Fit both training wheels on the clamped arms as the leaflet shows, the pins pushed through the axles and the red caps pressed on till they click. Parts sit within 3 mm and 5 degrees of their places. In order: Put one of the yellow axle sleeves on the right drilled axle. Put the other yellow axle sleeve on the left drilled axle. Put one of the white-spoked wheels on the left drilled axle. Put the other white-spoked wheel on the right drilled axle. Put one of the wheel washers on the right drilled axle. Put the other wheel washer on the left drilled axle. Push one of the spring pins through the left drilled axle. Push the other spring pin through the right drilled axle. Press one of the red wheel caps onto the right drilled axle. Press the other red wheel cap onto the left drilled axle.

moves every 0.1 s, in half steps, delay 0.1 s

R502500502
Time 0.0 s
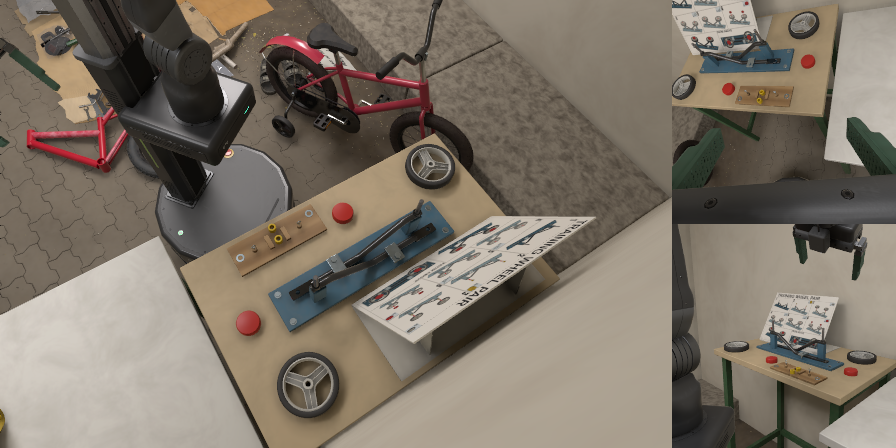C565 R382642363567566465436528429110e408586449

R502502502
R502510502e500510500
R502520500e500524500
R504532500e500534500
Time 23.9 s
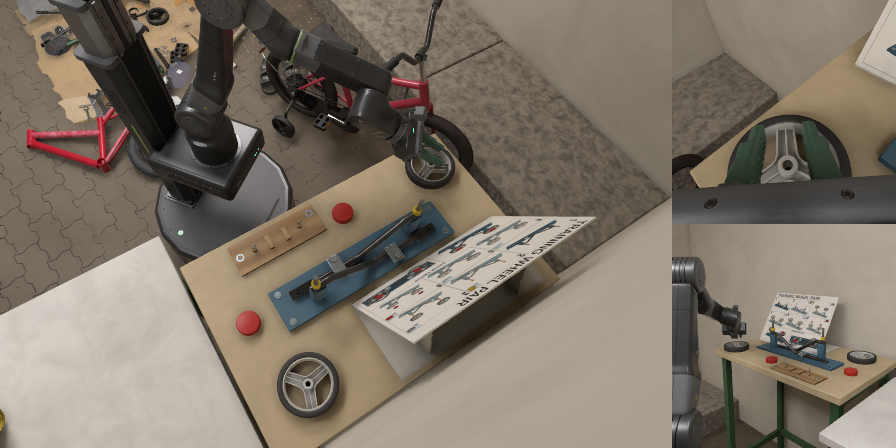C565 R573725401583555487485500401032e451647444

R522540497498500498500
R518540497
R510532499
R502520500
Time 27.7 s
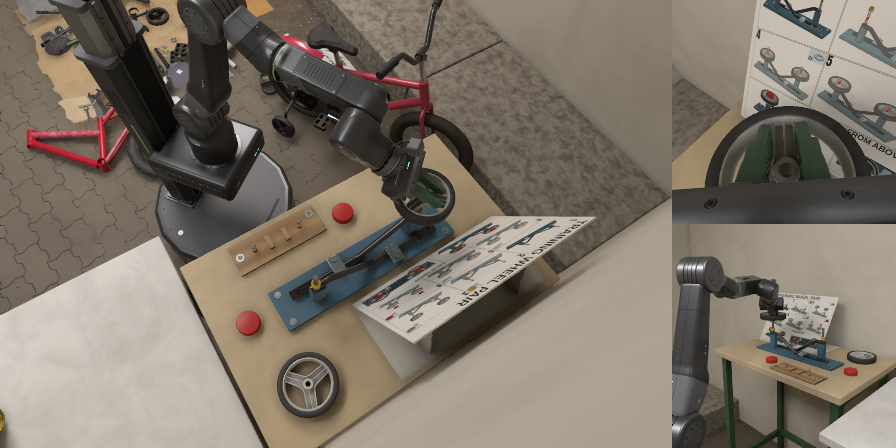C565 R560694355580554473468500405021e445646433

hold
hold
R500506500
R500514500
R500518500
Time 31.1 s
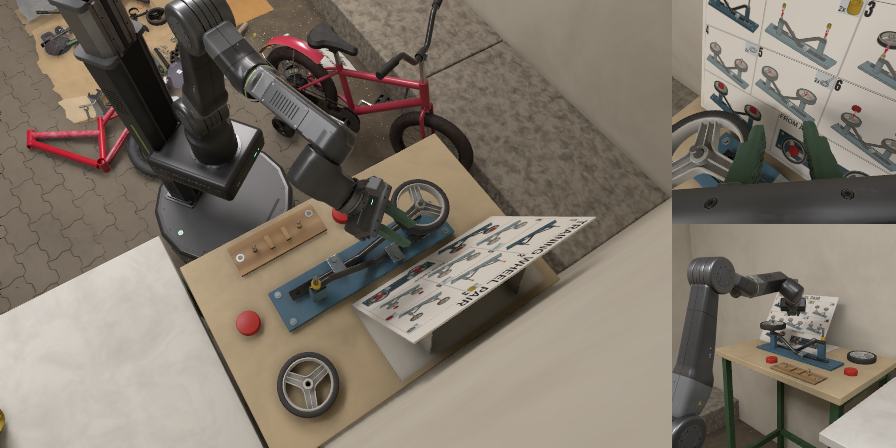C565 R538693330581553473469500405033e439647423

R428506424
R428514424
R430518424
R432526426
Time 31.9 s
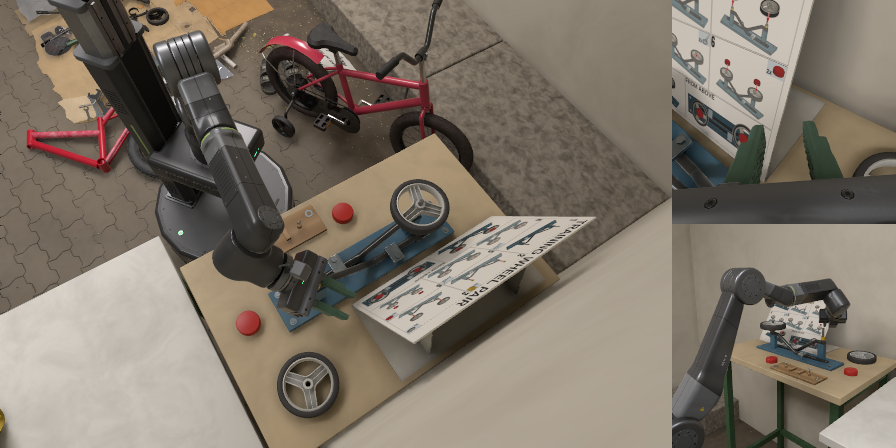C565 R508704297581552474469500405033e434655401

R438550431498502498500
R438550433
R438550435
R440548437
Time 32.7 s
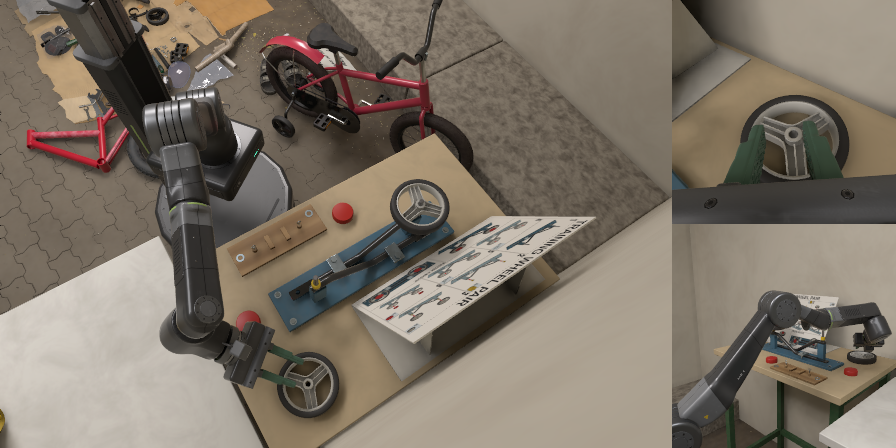C565 R485723272581551473468500405033e428670379

hold
hold
R500498502
hold
hold
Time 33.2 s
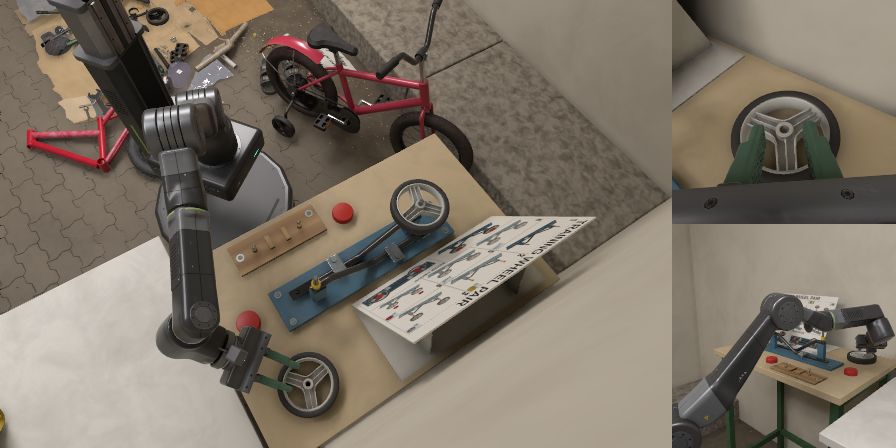C565 R485724271581551472468500405033e428671378

R506510502
R512526499
R516538499
R514538499
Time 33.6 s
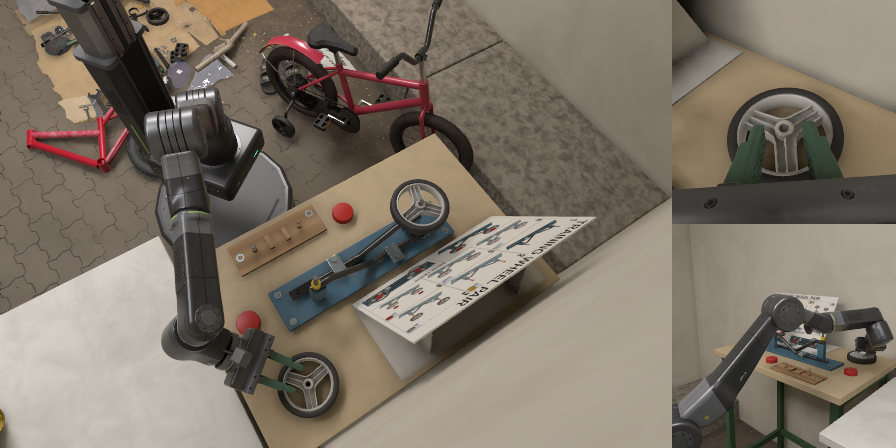C565 R487729270581551473468500405033e429673377

R508530500
R502520502
hold
R498500502
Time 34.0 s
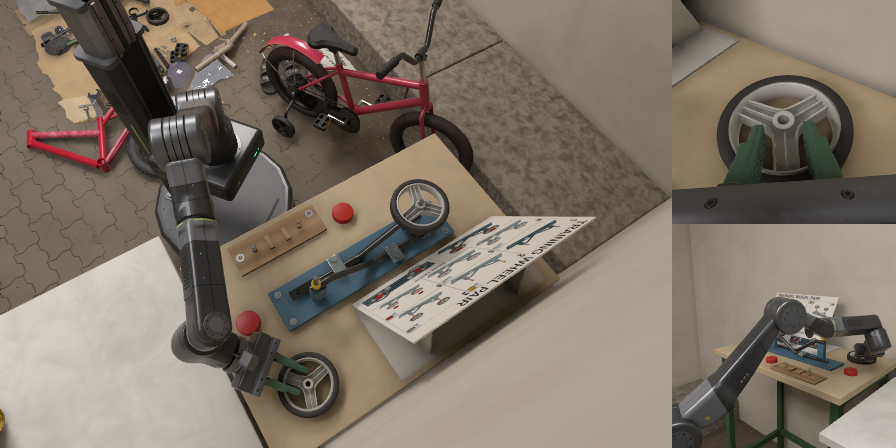C565 R488735270581551473468500405033e430675376

hold
R498498502500500500467
hold
hold
hold
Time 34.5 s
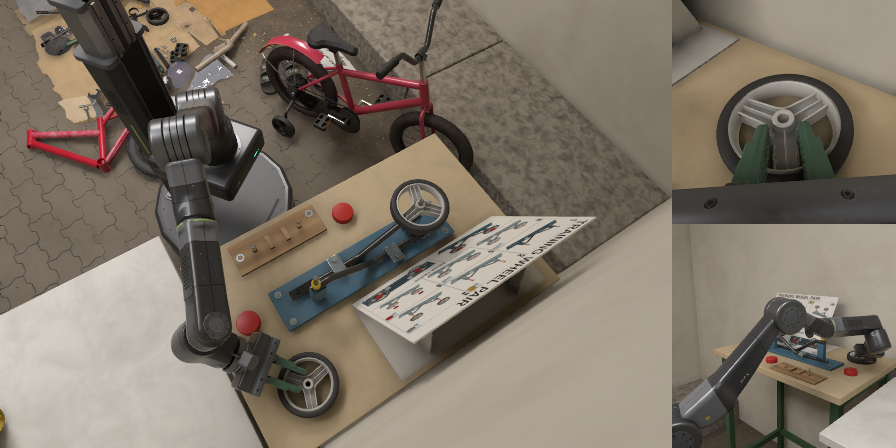C565 R488735270581551473468500405021e430675376

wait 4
R500482502
R500462504
R499438510500502498500
R495420520
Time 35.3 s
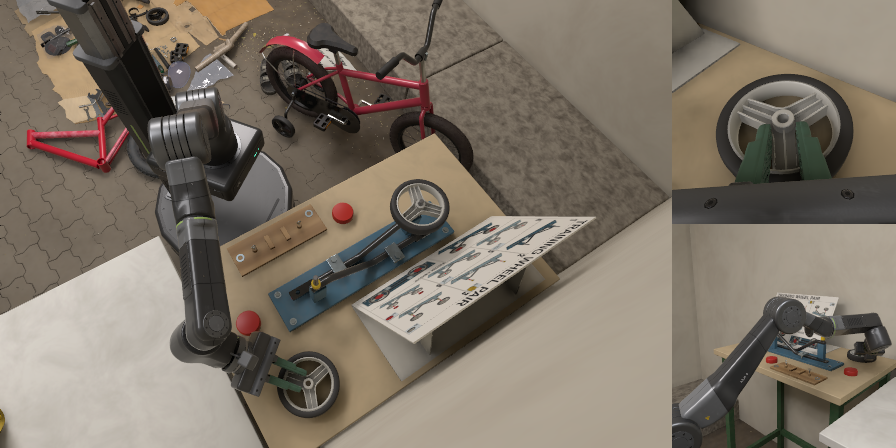C565 R488730270581551472468500405021e429672378

R494412538500504500500
R493412554500508500500
R492416569500510500500
R490424577500510500500
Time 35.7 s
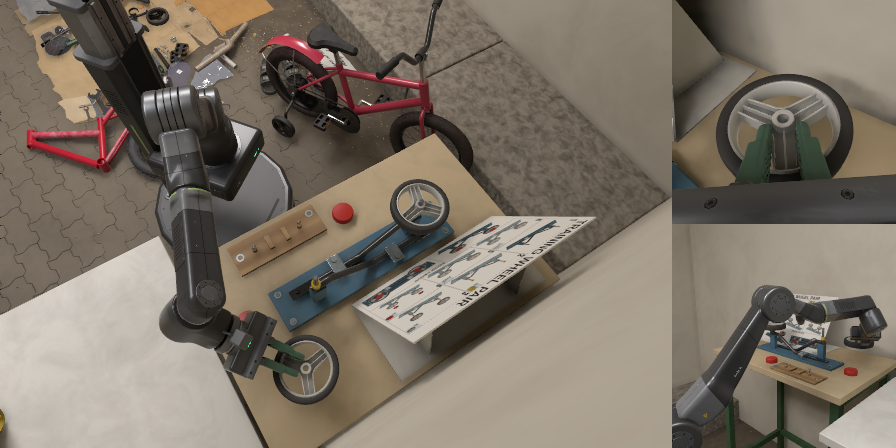C565 R487712279580551469463500407021e427660392

R493428581500512500500
R495432582500512500500
R501438586500514500500
R507448588500518500500
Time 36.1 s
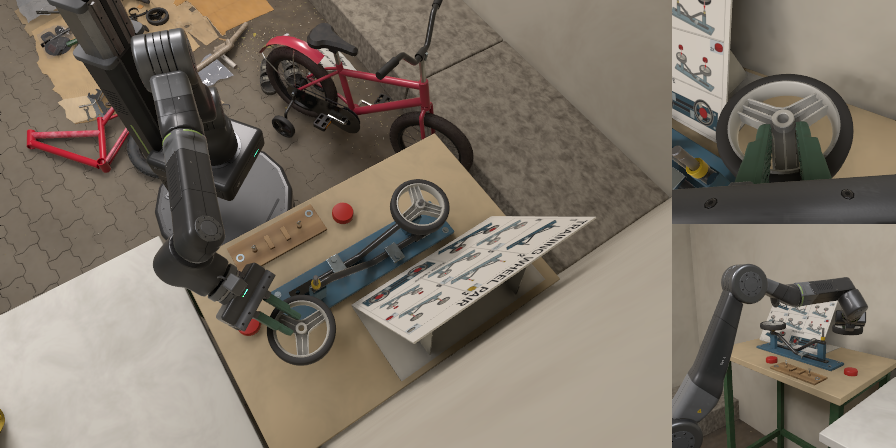C565 R486697296577551461455500411021e424648413

R519472587500522500500
R527494581500522500500
R527506561500518500500
R518506541500512500500
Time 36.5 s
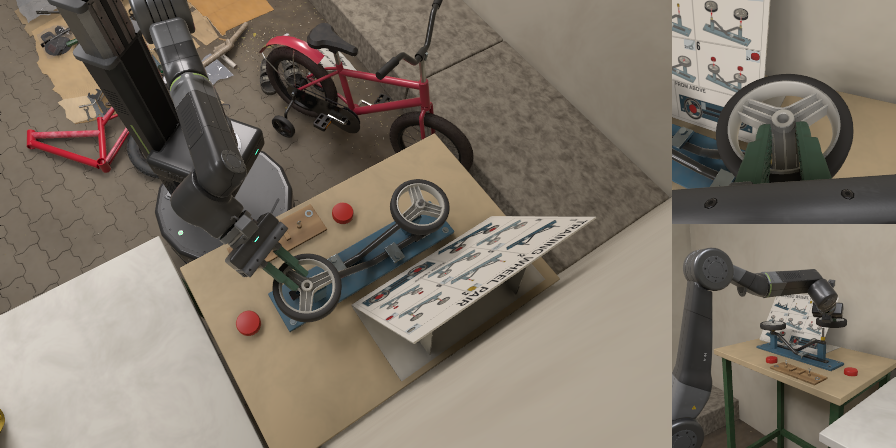C565 R490692314570551450442500419021e422642432

R511506521500506500500
R505502510
hold
hold
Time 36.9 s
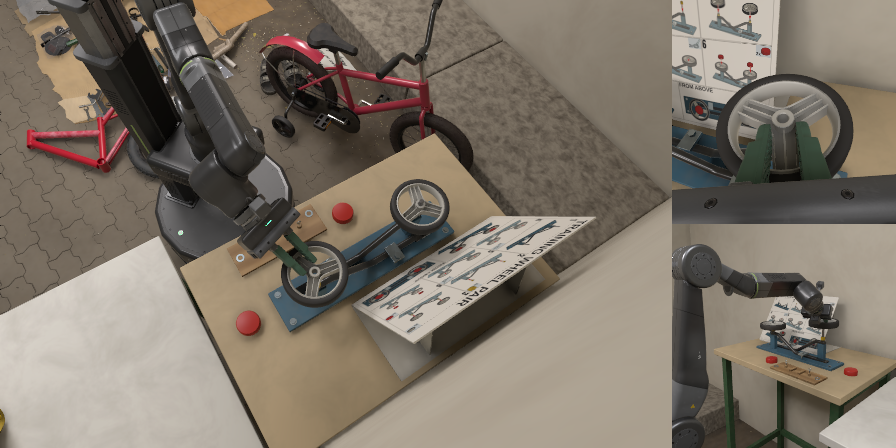C565 R492694317568551447438500421021e422641434

R500506502500502502500
R502514502
R502518502
R500520502
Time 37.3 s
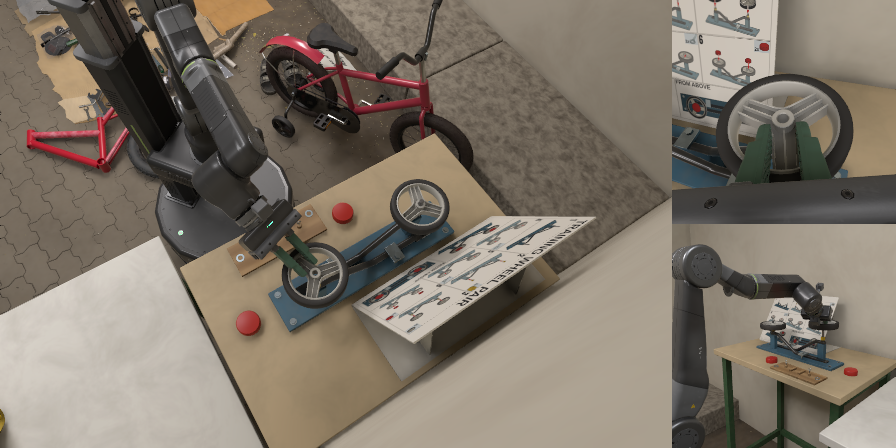C565 R493696317567552447438500422021e423641434

R500530502
R500540502
R498536502
R498524502
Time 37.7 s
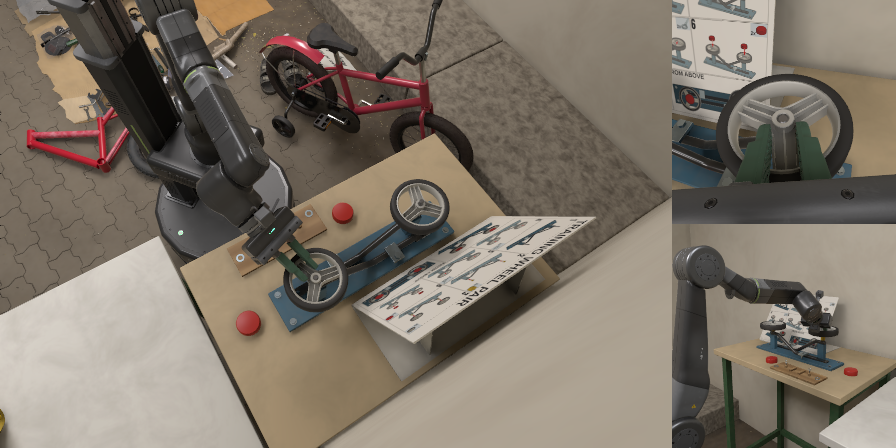C565 R493704317567552447438500422021e423642432

R498512502
hold
hold
R500500502500500500512
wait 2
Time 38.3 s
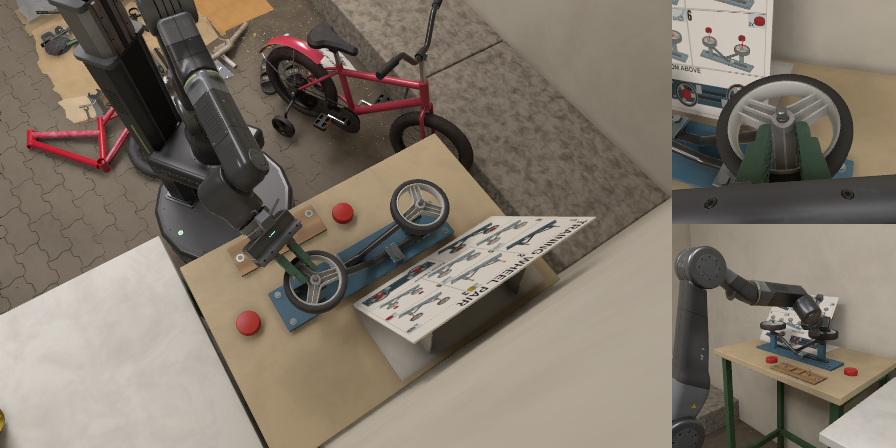C565 R492706317567551447438500422021e424642431

hold
R500498502
hold
hold
hold
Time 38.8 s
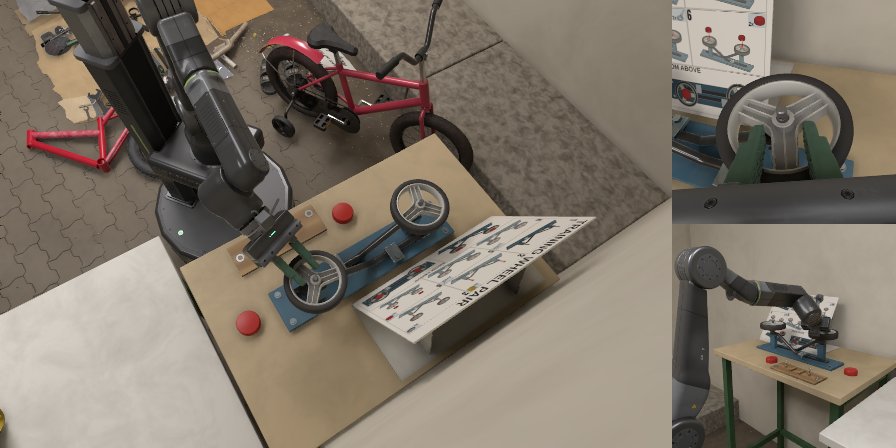C565 R493706317567552447438500422033e424642431

hold
R500484502
R498472504500500500495
R488472509500498502500
R475484517500494502500
R452504531502488502500
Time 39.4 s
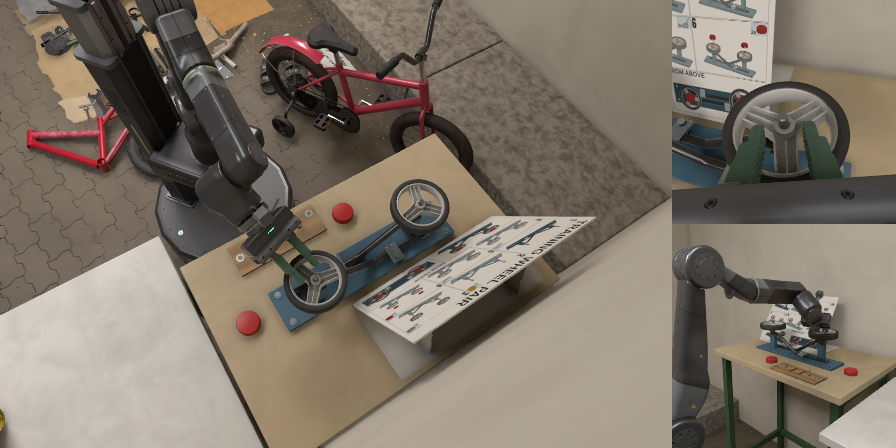C565 R491701318567552448439499421033e422641434

R432526542502482504500
R423534548502480506500
R419540551504480506500
R419540549504484506500
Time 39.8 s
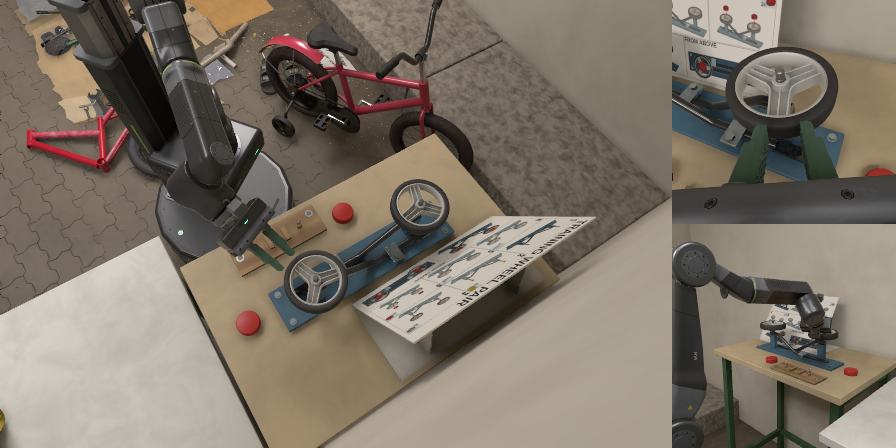C565 R476707327572555457449499414028e416640439

R421546547504492506500
R426550542504506506500
R436550534502518504500
R451544523502528504500
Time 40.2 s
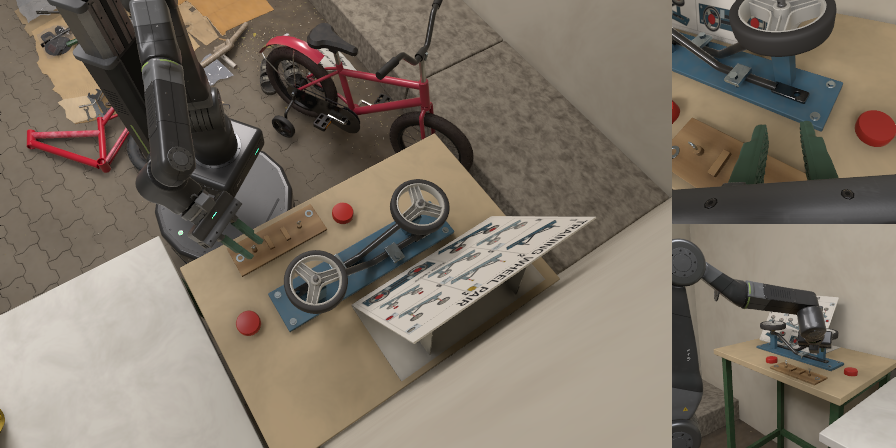C565 R460717336570558459450500413028e413639445

R465538514502532504500
R474532507502532502500
R478528505500530502500
R484520505500522502500
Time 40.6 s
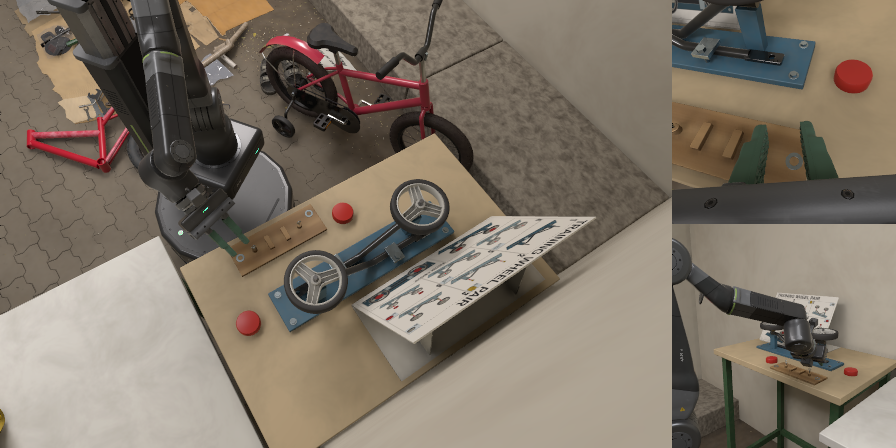C565 R452725339559560445432500427028e412639450

R490512505500514502500
R496508502500508500500
R498504502
hold
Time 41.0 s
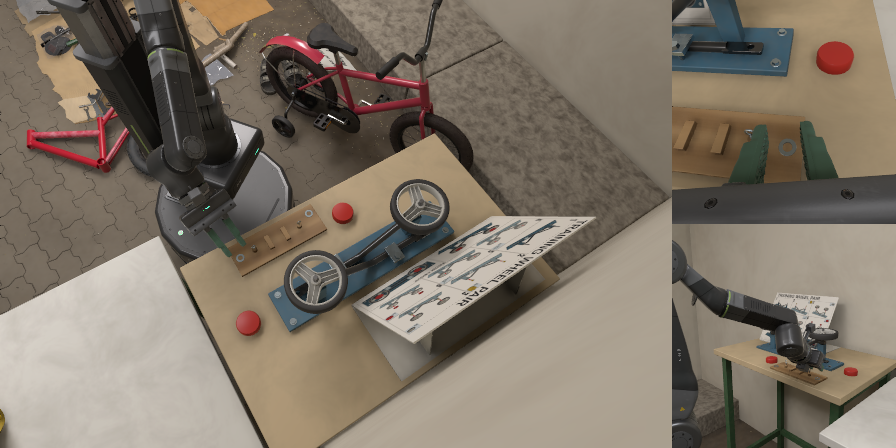C565 R450728339553560440425500434028e412639452

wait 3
R502500500
hold
R502500500
hold
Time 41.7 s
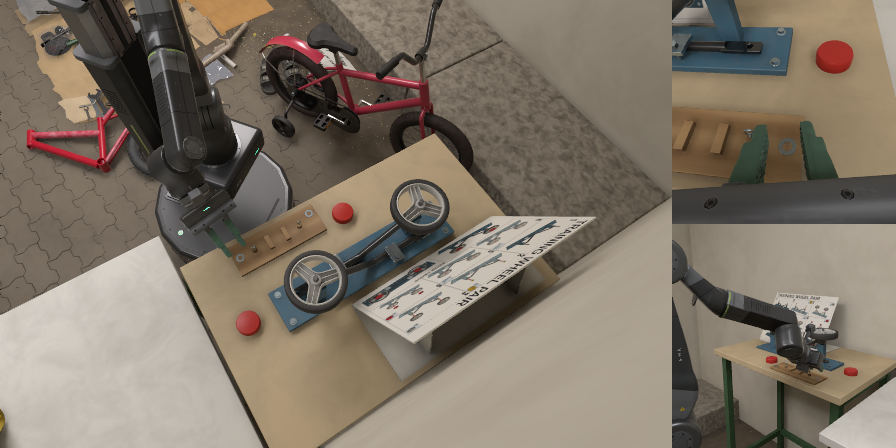C565 R451728339553560440425500434028e412639451

hold
R504512498
R506526494
R506534492502500500500
R504534494
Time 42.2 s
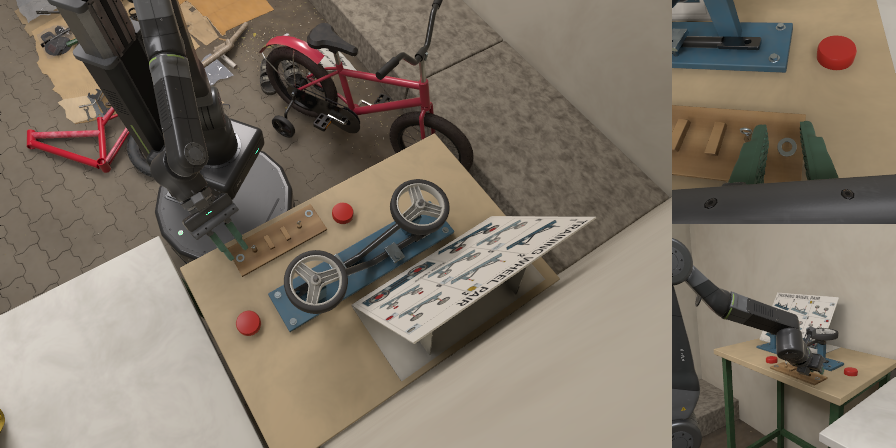C565 R451732338553560440425500434028e413639447

R502528498
R500518502
R500508502
hold
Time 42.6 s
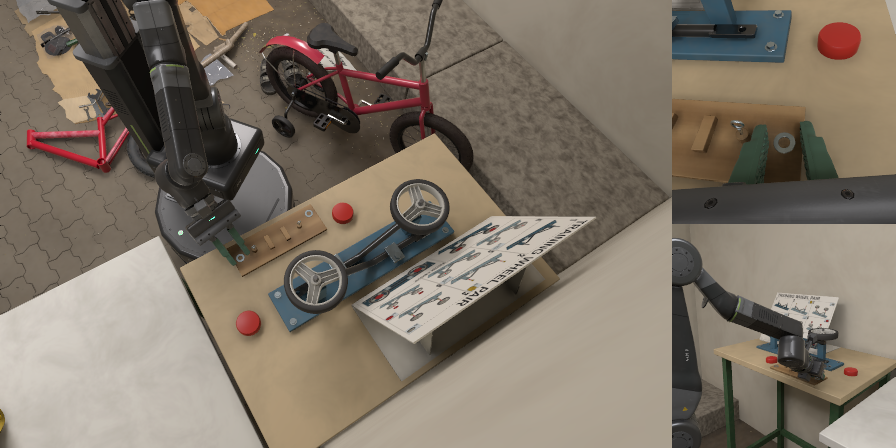C565 R452736337553560440425500434028e414639443

R502506502502500502488
hold
hold
hold
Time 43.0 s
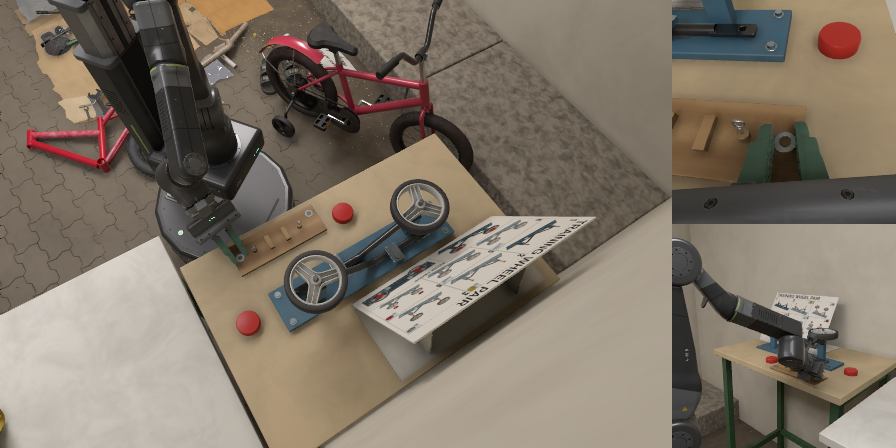C565 R452736337553560440425500434018e414639444

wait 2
R502488500
R504468500
R512438495
R524420491500498500500
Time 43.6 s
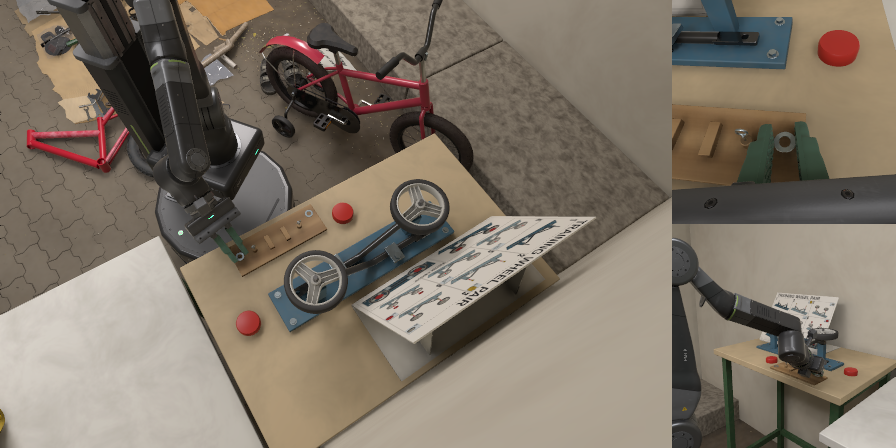C565 R453729337553561441425500434019e413639448

R543414482500494500500
R560418471500492500500
R572426464498492500500
R578432464498490500500
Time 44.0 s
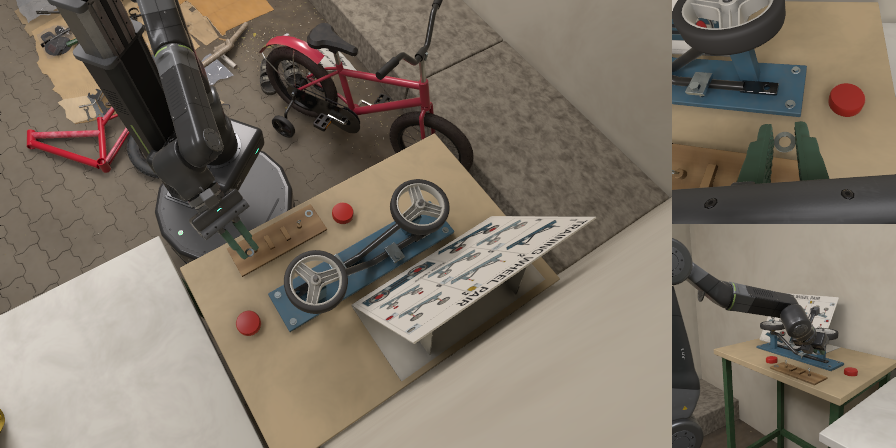C565 R464712331555561443429500430019e414639448

R582434463500490500500
R582438461500490498500
R582448461500490498500
R578462462498490500500
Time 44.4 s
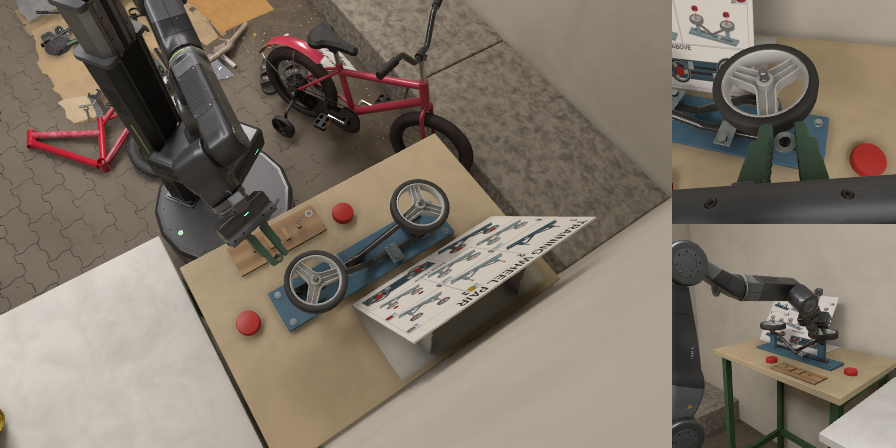C565 R482699322560561448434500425019e419640439

R562484470498492500500
R541500482500494498500
R522502493
R508500500
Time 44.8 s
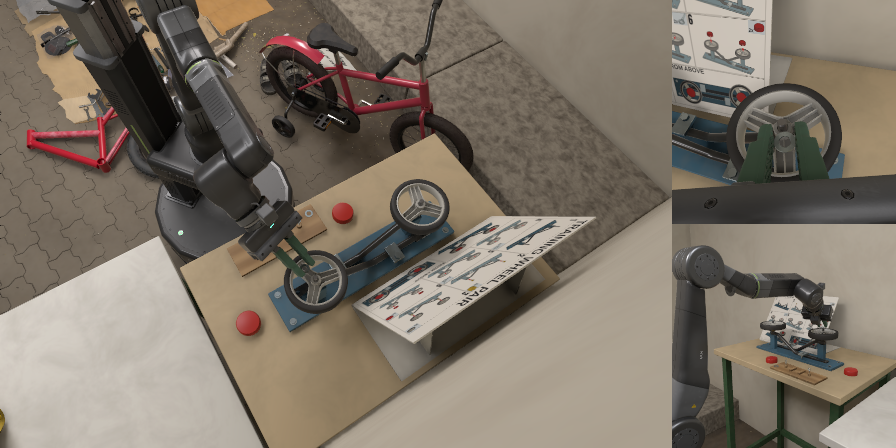C565 R492698317562561451437500422019e424642432

hold
R500500502
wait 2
R498498502
hold
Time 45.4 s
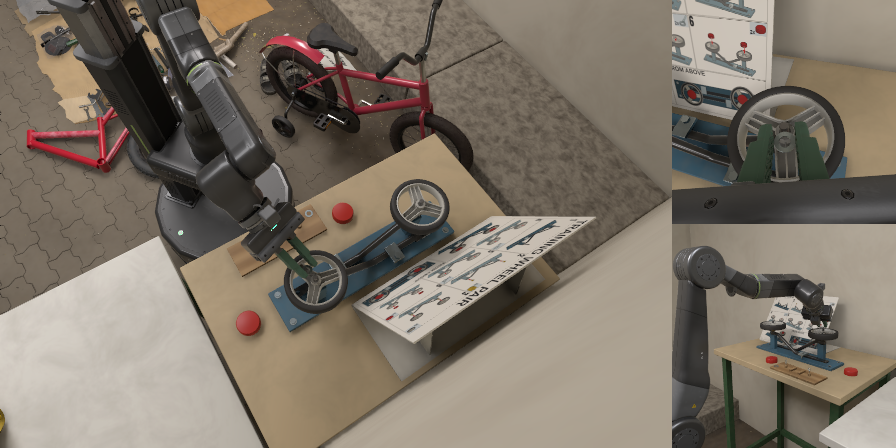C565 R492698317562561450437500422019e424642432

R498498502
R498498502
hold
R498498504
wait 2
R514498491498498500500
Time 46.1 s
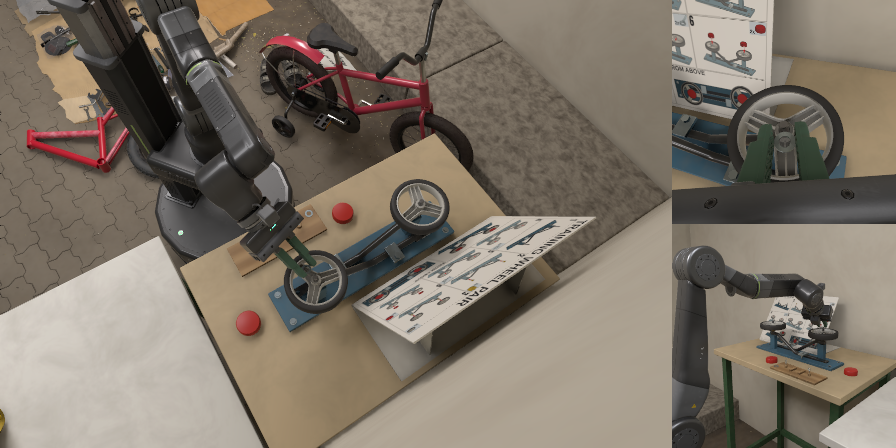C565 R492698318562561450437500422019e424642432

R525500483
R523506485
R514510493
R506510500
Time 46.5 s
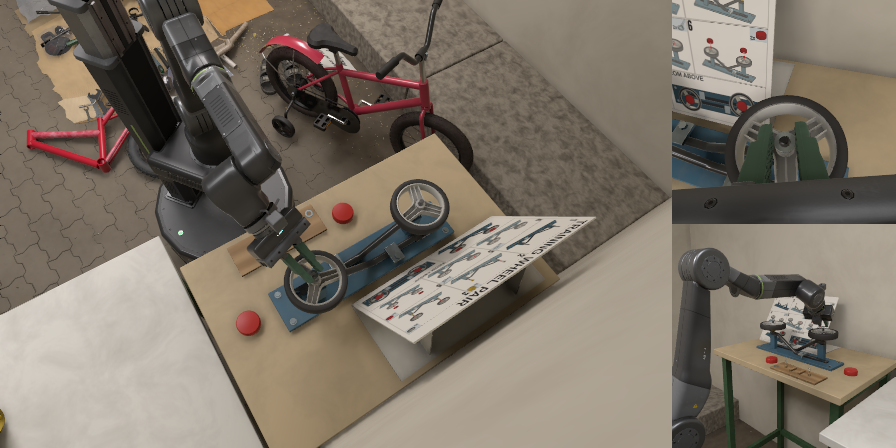C565 R496699314562561451438500421019e427643429

R500514502
R498516502
R498516502
hold
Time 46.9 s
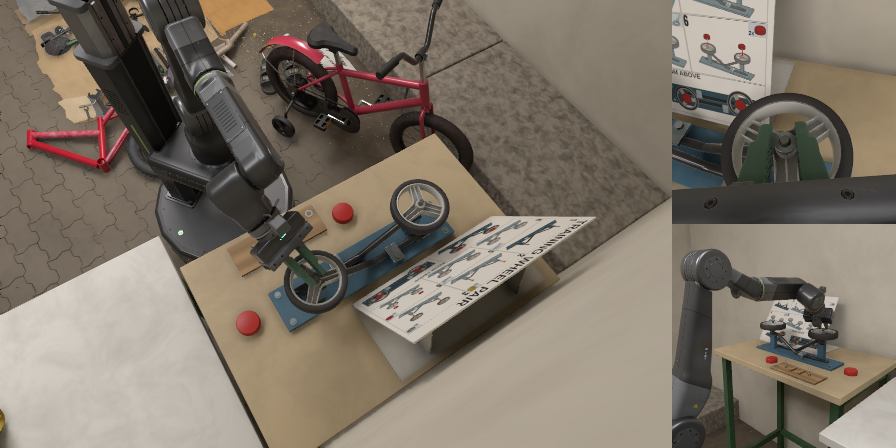C565 R496702314562560451438500421019e427643428

hold
R500498502
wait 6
R500498504500500500509
hold
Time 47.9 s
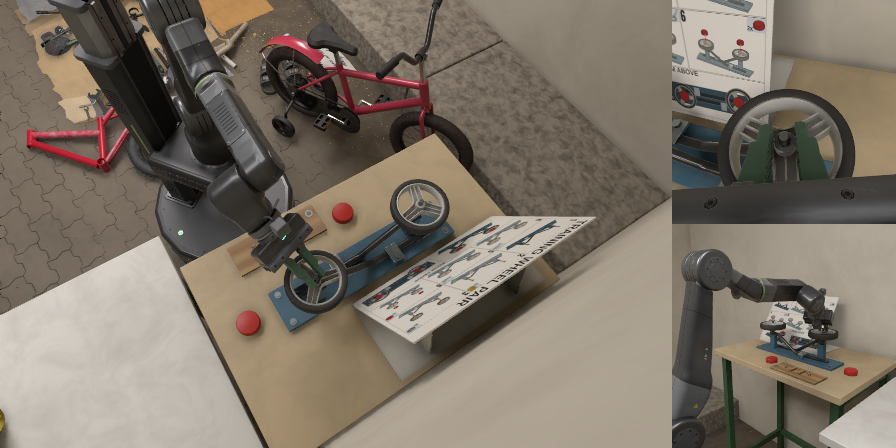C565 R496703314562560451438500422019e427643428

R500498502
hold
hold
hold
R492488508
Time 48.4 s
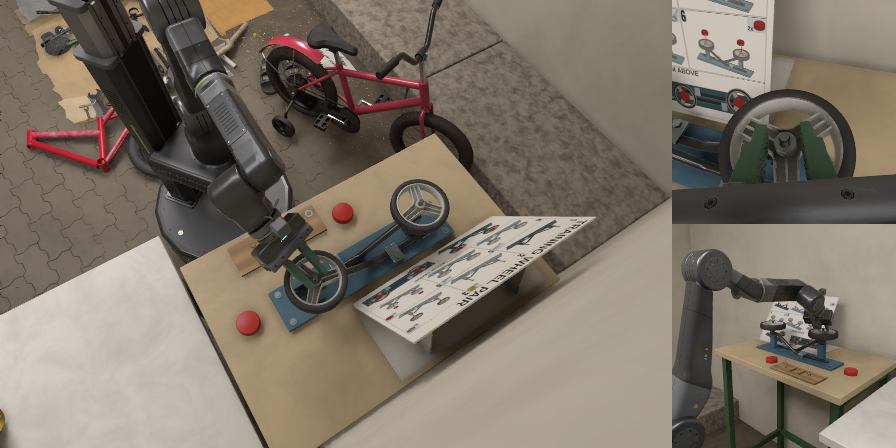C565 R497703314562561451438500422028e427643428

R485478517
R480476537498498498500
R479480559500496500500
R477484583500494500500
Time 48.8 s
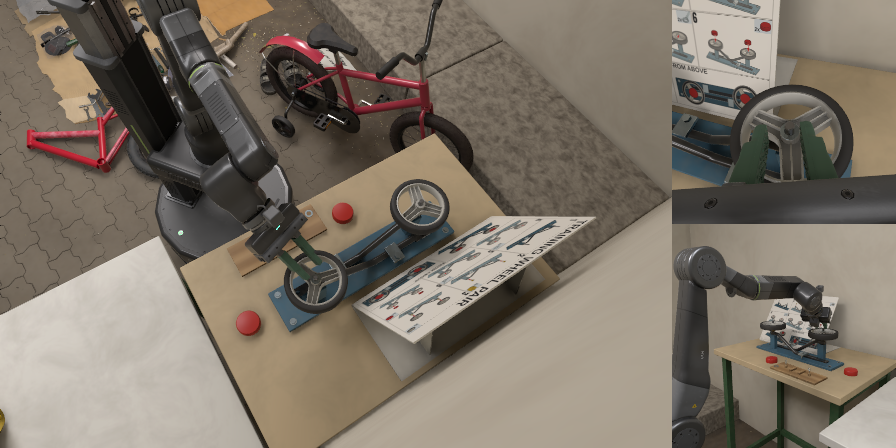C565 R493699322563560451439500421028e423641435

R478490599500494500500
R478498605500492500500
R480508605500492500500
R486530599500490500500
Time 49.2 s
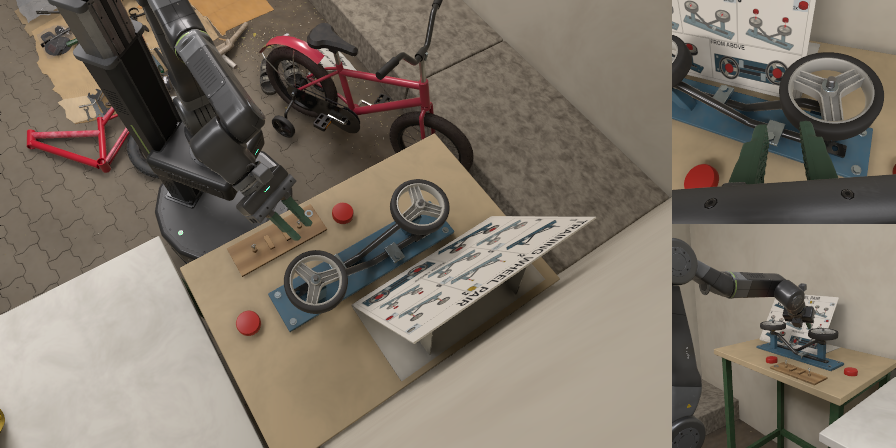C565 R488698343566559454443500418028e413639453

R493552593502490502500
R502572576502492502500
R508584564500492500500
R509588552500492500500
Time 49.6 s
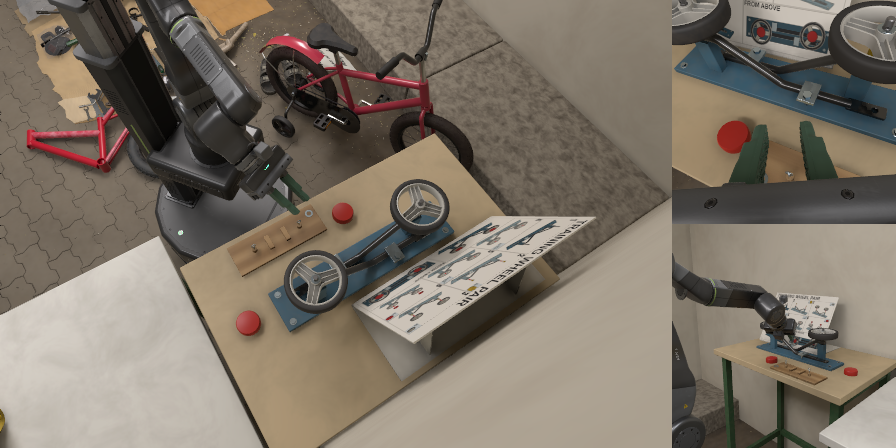C565 R488713360569560459449500414028e407639460

R508582544500492500500
R508564534502494500500
R505542522
R503520512500498500500
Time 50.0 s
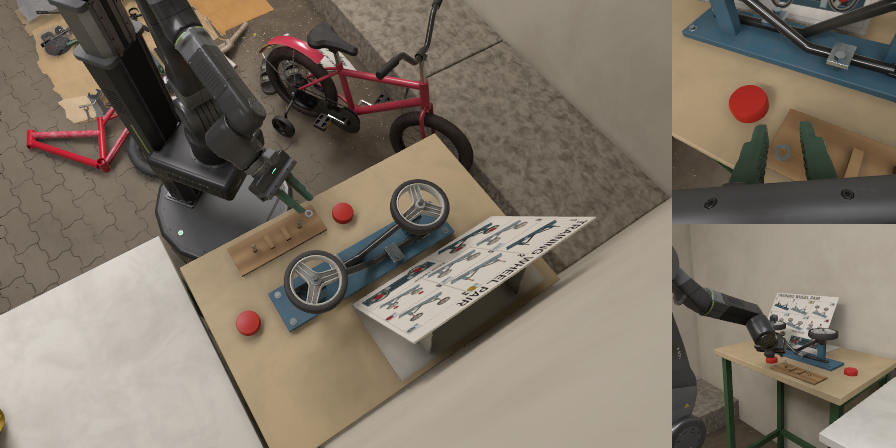C565 R490727368570560462452500412028e409639457

R500508506
hold
R500500500
hold
hold
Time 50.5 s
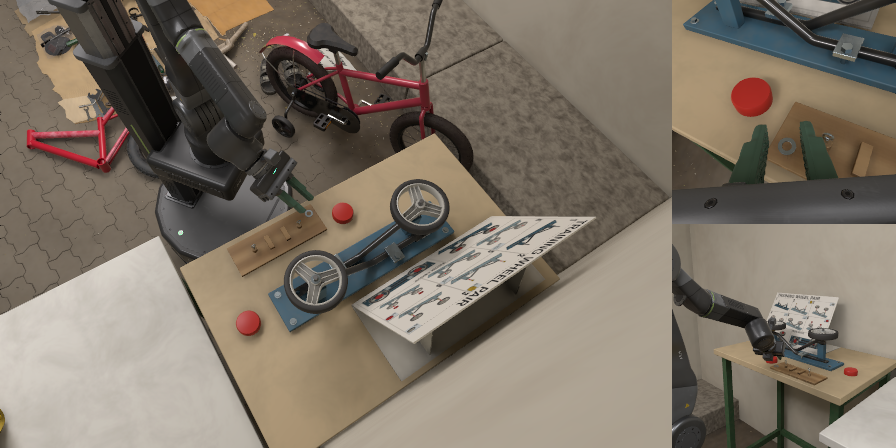C565 R490728368571560462453500412028e409639457

hold
hold
R500500500
R500500498
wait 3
R504512500
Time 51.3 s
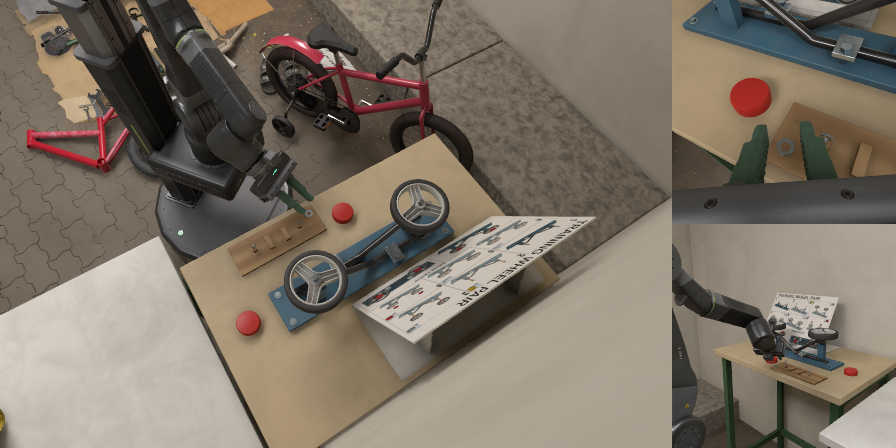C565 R490728368571560462453500412028e410639457

R510526497500500502500
R510534497
R508534498
R504526498
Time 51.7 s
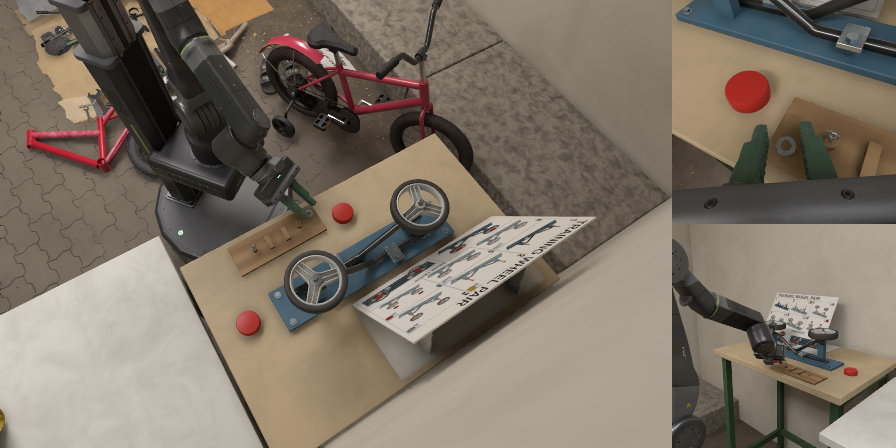C565 R491734367570560462453499412028e413639452

R500518500502500500500
R498508502
hold
hold
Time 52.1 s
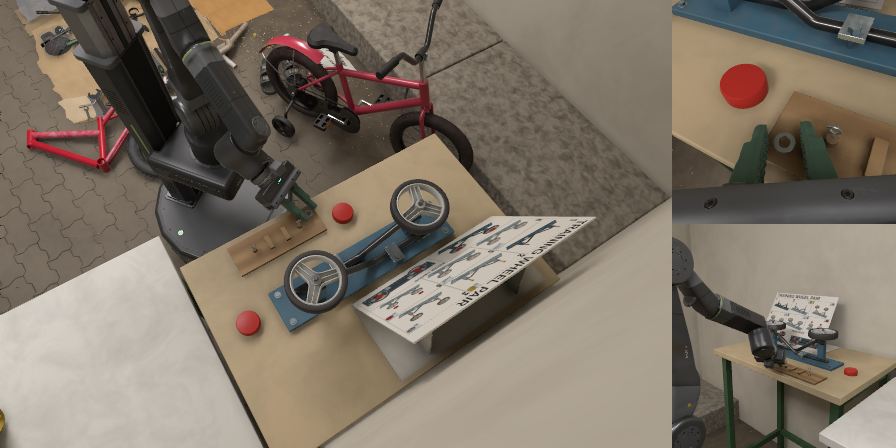C565 R491736367570560462452500412028e414639450

hold
R500506502500500502488
hold
hold
hold
